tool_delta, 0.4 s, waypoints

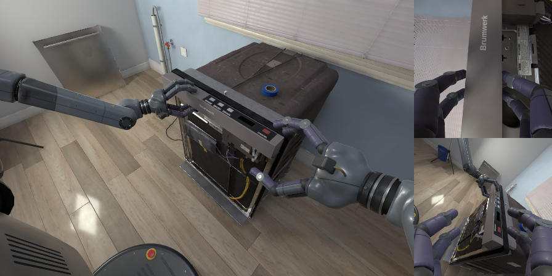R 150 347 264, -55 42 72, 45 -58 68, 101, tips 22 -60 175, 22 60 176, -22 61 176, -22 -60 176. L -66 463 646, 95 -2 32, 3 100 -2, 65, tips 22 43 175, 22 -41 176, -22 -42 176, -22 42 176. Camera 1286, -1 75 67, 100 1 0

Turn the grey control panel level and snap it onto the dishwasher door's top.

R500500499500500500501t500500500i500500500m500500500r500499500 L501500468500500500534t501517501i500484500m500484500r500518499
